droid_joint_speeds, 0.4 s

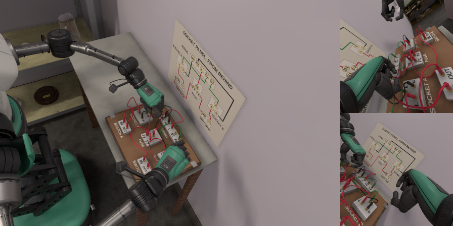R joints 145 100 -122 108 115 -31 -29, 564 -390 171, 53 24 -81, 74 34 58, 5, tips 17 32 106, 18 62 108, 6 44 75, -10 40 66, -21 39 59. L joints 96 10 -77 73 85 -50 -12, 596 -160 82, 13 -18 -98, -33 92 -21, 4, tips 16 -34 106, 18 -62 108, 6 -44 74, -10 -41 66, -21 -39 59. Torso joints 152. Base. Camera 312 -644 900, 35 46 -82, 87 -48 10

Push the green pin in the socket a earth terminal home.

[0.00, 0.00, 0.00, 0.00, 0.00, 0.00, 0.00, 0.95, 0.000, 0.000, 0.000, 0.000, 0.000, 0.000, 0.000, 0.000, 0.000, 0.000, 0.000, 0.000, 0.000, 0.000, 0.000, 0.00, 0.00, 0.00, 0.00, 0.00, 0.00, 0.00, 0.90, 0.003, 0.003, 0.000, 0.000, 0.000, 0.000, 0.000, 0.000, 0.000, 0.000, 0.000, 0.000, 0.000, 0.000, 0.000, 0.000, 0.000, 0.000, 0.000]
